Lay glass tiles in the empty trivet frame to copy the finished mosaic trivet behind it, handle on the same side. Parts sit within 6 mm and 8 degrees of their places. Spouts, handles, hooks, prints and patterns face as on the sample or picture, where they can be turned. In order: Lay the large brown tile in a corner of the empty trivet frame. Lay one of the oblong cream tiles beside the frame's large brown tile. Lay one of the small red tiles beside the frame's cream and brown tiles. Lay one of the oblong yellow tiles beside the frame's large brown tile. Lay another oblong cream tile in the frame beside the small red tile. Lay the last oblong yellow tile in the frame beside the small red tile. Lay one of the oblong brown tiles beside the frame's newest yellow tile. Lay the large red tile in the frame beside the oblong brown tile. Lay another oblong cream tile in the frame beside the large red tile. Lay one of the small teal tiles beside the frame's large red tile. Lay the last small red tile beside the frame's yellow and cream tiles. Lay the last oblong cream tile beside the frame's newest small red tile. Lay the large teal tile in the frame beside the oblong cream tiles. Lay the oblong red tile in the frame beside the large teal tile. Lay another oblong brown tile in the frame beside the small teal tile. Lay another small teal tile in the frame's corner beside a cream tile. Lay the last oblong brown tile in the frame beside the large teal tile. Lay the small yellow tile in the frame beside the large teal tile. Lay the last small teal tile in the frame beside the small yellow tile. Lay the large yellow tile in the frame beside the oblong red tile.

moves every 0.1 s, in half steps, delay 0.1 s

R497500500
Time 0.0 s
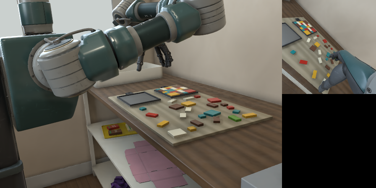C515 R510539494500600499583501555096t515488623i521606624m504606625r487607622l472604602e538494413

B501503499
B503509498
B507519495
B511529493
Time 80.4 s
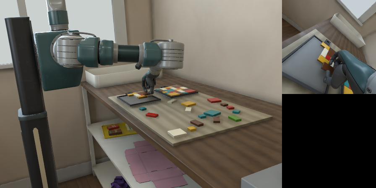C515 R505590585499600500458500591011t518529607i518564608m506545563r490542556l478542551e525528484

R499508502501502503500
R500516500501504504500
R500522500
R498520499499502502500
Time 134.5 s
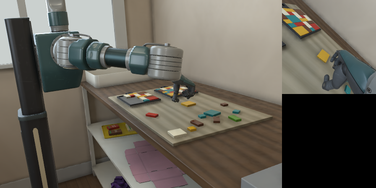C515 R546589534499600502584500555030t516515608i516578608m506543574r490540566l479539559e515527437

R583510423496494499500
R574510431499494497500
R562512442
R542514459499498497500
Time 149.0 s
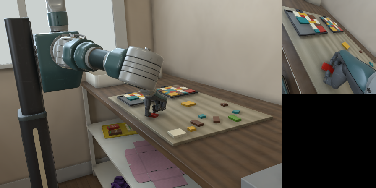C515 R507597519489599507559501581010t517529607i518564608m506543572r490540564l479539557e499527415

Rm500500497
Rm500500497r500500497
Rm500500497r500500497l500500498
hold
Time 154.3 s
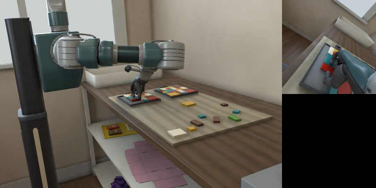C515 R489594577487599494460500592014t518526606i518568607m506543574r490539565l478539559e525528481

R522482463501518498500r500501501
R534486446501526498500e500476429
R541488435501532498500e495472417
R546490427499536496500
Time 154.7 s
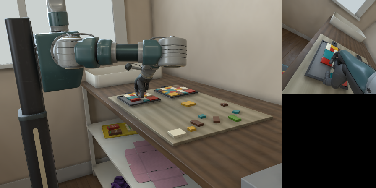C515 R494590569488599497474500596014t518526606i518568607m506543574r490540566l479539560e525525472

R550492421499538496500
R551494420499538496500
R551496420499538497500
R550498421499538497500
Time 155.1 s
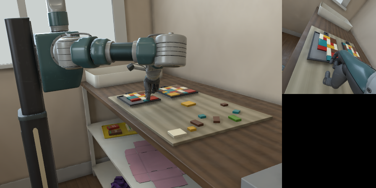C515 R505589552490599500500500600014t518526606i518568607m506543574r490540566l479539560e522521452

R550498421499538496500
R550498421499538496500e456494419
R550498421497540497500
R552500422497540497500
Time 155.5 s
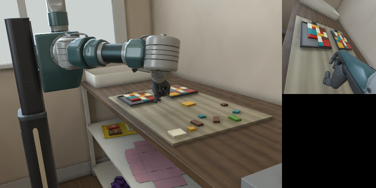C515 R516588536492600502527500596014t518526606i518568607m506543574r490540566l479539560e514521433

R550502421497538497500
R550502421499538496500
R550500421497538497500
R552502422497538497500
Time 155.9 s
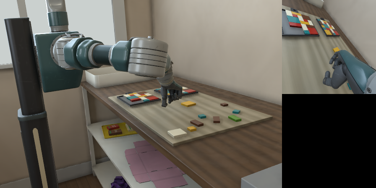C515 R526589520495600503552500585014t518526606i518568607m506543574r490540566l479539560e504521420

R552504422497538497500
R550506421497540497500
R550506421497540497500
R549508425497536497500
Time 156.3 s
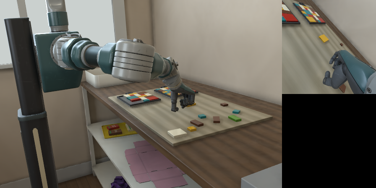C515 R537590504497600502574501568014t518526606i518568607m506543574r490540566l479539560e494521411

R545510430496534499500
R539512443496530499500
R531512455498524499500
R520512471499516497500
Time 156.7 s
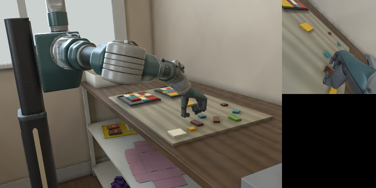C515 R546592490498600500587501549014t518526606i518568607m506543574r490540566l479539560e489522407

R510512482499510497500
R502508492
hold
hold
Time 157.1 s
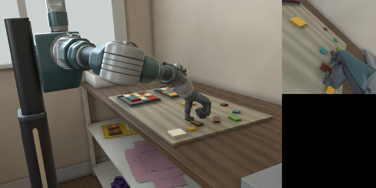C515 R549594486499600500590501544014t518526606i518568607m506543574r490540566l479539560e488522406

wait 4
R497498503
hold
hold
hold
R498506499
R498512499
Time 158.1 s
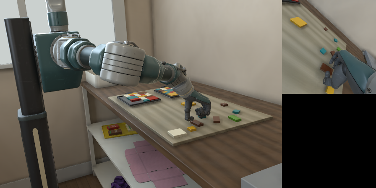C515 R548594487499600500590501544014t518526606i518568607m506543574r490540566l479539560e488522406

R497516501
R497512503
R497508501
hold
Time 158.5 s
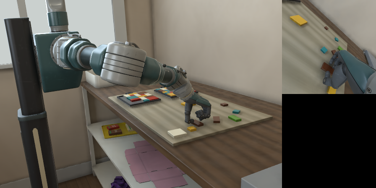C515 R549597487499600500590501544014t518526606i518568607m506543574r490540566l479539560e488522407

hold
hold
Rt500505500i500496500
hold
Ri500496500
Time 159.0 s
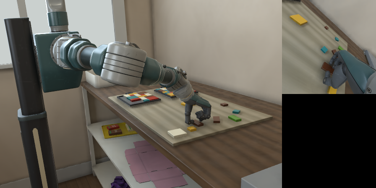C515 R549597487499600500590501544012t518528606i518566607m506543574r490540566l479539560e488522407

Rt500501500
Rt500500499r500500499
Rt500503498i501495498m500500497r500500497l500500498
Rt500506497i501493497l501500497
Rm500500497r500500497
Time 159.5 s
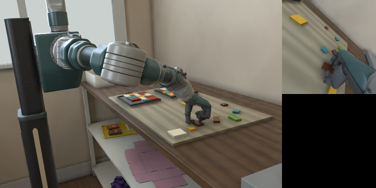C515 R549597487499600500590501544010t517529606i518565608m506543572r490540564l478540559e488522407

Rt501508497i502492497m500500497r500500497l501501497
Rm500500497r500500497
Rm500500497r500500497l500500498
Rm500500497r500500497l500500498
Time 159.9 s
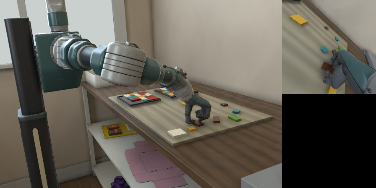C515 R549597487499600500590501544010t518529607i519564608m506543569r490540561l479540555e488522407

hold
R497498501m500500497r500501497l500501498
R497488501
R494478505
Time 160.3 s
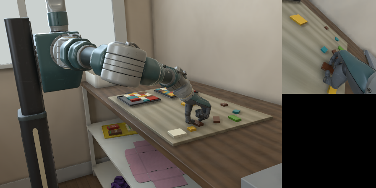C515 R549597487499600500590501544010t518529607i519564608m506543565r491541558l479541553e488522407

R483468522500500500500i500492496m500501498r499501499l500501498
R470466543e516492509
R456470566500502500500e533494523
R444476583m500501499r500502499e547494536
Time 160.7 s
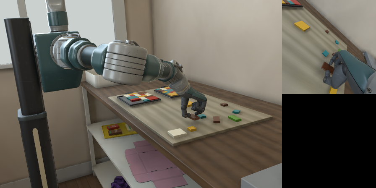C515 R545591492499600500590501544010t518529607i518564608m506544563r490542556l478542551e489522407

R434482595500502500500
R433484598
R433488600500502500500
R431492600
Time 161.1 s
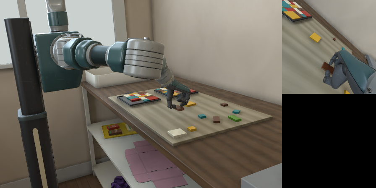C515 R533588511500600500590500543011t518529607i518564608m506545562r490543556l478542551e501521417

R430494602500502500500e574506603
R430494602500502500500e570506617
R430496602500502500500e562508629
R431500600500502500500e550516635
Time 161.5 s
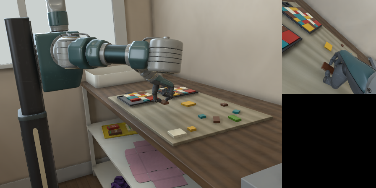C515 R519586531500600500591500541011t518529607i518564608m506545562r490543556l478542551e516523438

R433500600500502500500e538518640
R433502600500502500500e524522642
R433504598500502500500e513520636
R437506593e502518626
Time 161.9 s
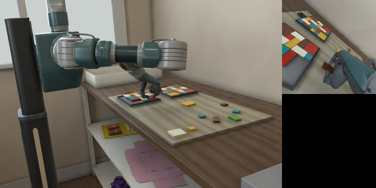C515 R506587552500600500592500540011t518529607i518564608m506545562r490543556l478542551e525527467

R446508577500502500500e494516605
R457510562
R470510541
R482510524
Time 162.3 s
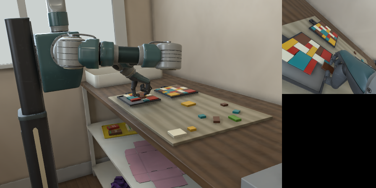C515 R496589567500600500592500539011t518529607i518564608m506545562r490543556l478542551e524530490

R491506510
hold
R497500501
hold
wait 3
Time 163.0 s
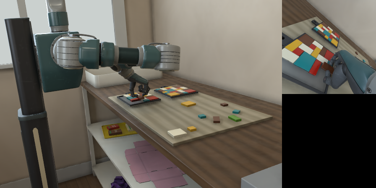C515 R495590569500600500592500539011t518529607i518564608m506545562r490543556l478542551e523532494

R498500499
hold
hold
R497500501
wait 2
R497506501502496501500
R497512501503490499500
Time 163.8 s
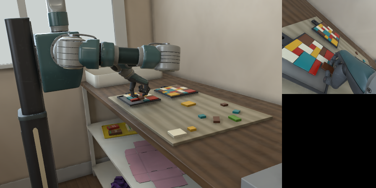C515 R495590569500600500592500539011t518529607i518564608m506545562r490543556l478542551e523532494

R497516501503492499500
R497512501
R497508503
hold
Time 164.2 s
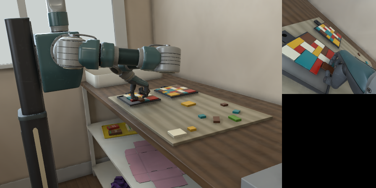C515 R495593569501600501590499543011t518529607i518564608m506545562r490543556l478542551e523533492

R496500505
R496500505
R497504503
R497506501
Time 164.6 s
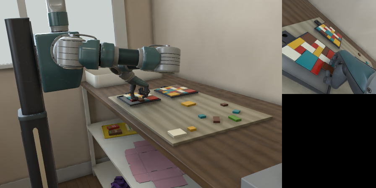C515 R495593569501600501590499543011t518529607i518564608m506545562r490543556l478542551e523534493

R499506502
R501502503
hold
hold
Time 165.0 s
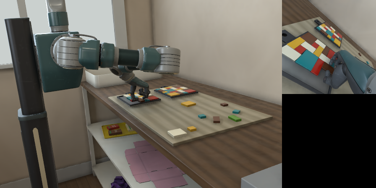C515 R495594570501600501590499543011t518529607i518564608m506545562r490543556l478542551e523534493

hold
Rt500504498i501496498
Rt500499500i500499500
Ri500501500
Rt500498500i500502500
Rt500499500m500500501
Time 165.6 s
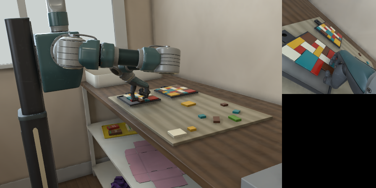C515 R495594570501600501590499543012t518528607i518564608m506545562r490543556l478542551e523534493

Rm500499505r500499502l500499501
Rm500499506r500498506l501498505
Rt499499500i499502500m500500506r500498504l500498504
R498492499m500500506r500498507l501498506
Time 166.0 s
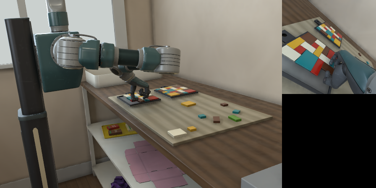C515 R495594570501600501590499543013t518527607i518566608m506544567r490542559l478540553e523534493

R502484494m500500505
R516480482500502500500m500499504r500499505l501500504
R532482466r500500502l500500502e509480451
R548484448500504500500e510474428
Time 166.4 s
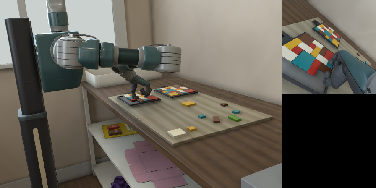C515 R498591567501600501591499542015t517526607i517568608m506544573r490540565l479539559e523533491

R560486435500506500500m500500501r500500501l500500501e509474406
R569488427499508502500e502478394
R573492422497508501500e496480387
R575494421498506499500e487480389
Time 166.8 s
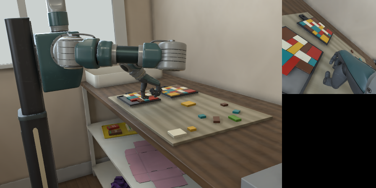C515 R510589554500600501592500538015t517526607i517568608m506543574r490540566l479539560e525528473

R575496421498506499500
R575496421500508500500
R575498421500508500500
R576502419498508499500e463490411
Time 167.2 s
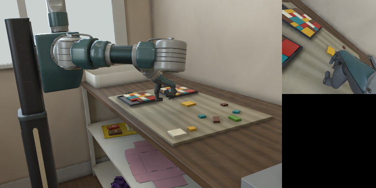C515 R526588537499600501594500534015t517526607i517568608m506543574r490540566l479539560e521525451

R577502422498508499500e462486415
R577504422500508500500e460488422
R575506421500506500500e460494435
R572508424499506497500e464496447
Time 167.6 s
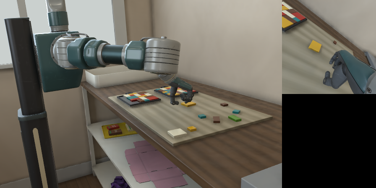C515 R542589521499600500596501529015t517526607i517568608m506543574r490540566l479539560e514523434

R566510431499506497500
R554514444500506500500
R542514454500506500500
R526514470
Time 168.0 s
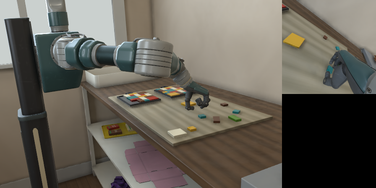C515 R555592507499600500597501525015t517526607i517568608m506543574r490540566l479539560e507522424

R513514485
R504510495
hold
hold
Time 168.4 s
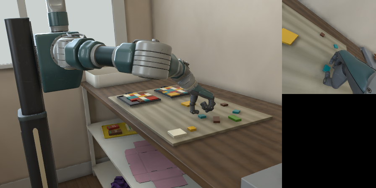C515 R558594504499600500597501524015t517526607i517568608m506543574r490540566l479539560e506523423

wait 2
R497504501
R497512503500498500500
R497514503
R497512501
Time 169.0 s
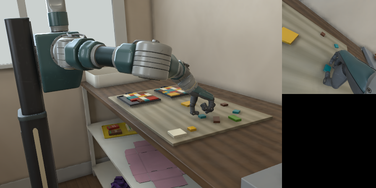C515 R558596504499600500597501525015t517526607i517568608m506543574r490540566l479539560e506524423

hold
hold
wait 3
Rt501505500i501495500
hold
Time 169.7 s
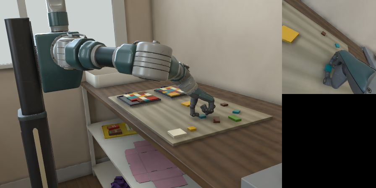C515 R558597504499600500597501525014t517526607i517568608m506543574r490540566l479539560e506524423

Ri501495500
Rt500500499i500499499
R497500501t499501498i500497498m500500499r500500499l500500499
Rt500504497i501494497m500500497r500500497l500500497
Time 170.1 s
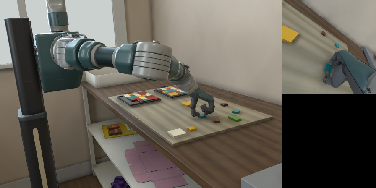C515 R558597504499600500597501525010t518529607i518565608m506543574r490540566l479539560e506524423

Rt500507497i501492497l501500497
Rm500500497r500500497
Rt501508497i502491497m500500497r500500497l501501497
Rm500500497r500500497
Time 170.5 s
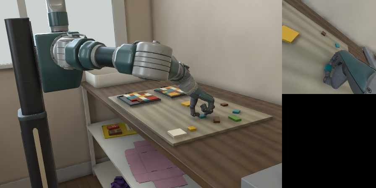C515 R558597504499600500597501525010t517529607i518564608m506543571r490540563l479539557e506524423

Rm500500497r500500497
Rm500500497r500500497l500500498
hold
R497498501i500492496m500500497r500501497l500500498
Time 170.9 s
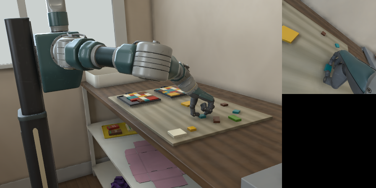C515 R558597504499600500597501525010t518529607i519564608m506544567r490540560l479540554e506524423

R497490501
R494480505
R482472517m500501498r499501499l500501499
R466472533
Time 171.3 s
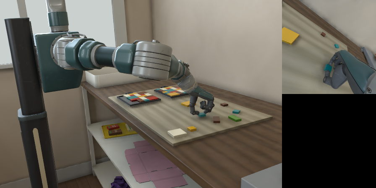C515 R557595505499600500597501525010t518528607i518564608m506544565r491541557l479540552e506524423

R448474553500496500500e519490525
R435478567m500501499r500501499l500501499
R423482576500496500500
R418486581500496500500
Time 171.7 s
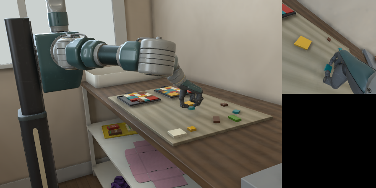C515 R547590516499600500596501526011t518528607i518564608m506545563r490542556l478542551e510522427

R418490581500496500500e540504573
R417492583500496500500e541502582
R417494583500496500500
R417494583500496500500
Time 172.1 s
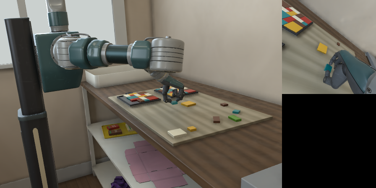C515 R531588532500600500596500529011t518528607i518564608m506545563r490542556l478542551e518523442

R417494583500496500500
R417496583500496500500e523512612
R418498581500496500500e516508616
R420498582500496500500e507512618
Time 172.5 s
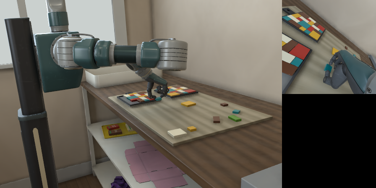C515 R514587549500600500595500532011t518528607i518564608m506545563r490542556l478542551e524526463

R417500583500496500500e501516618
R417500583500496500500e489518622
R417500583500496500500e482516618
R418500581500494500500e473514613
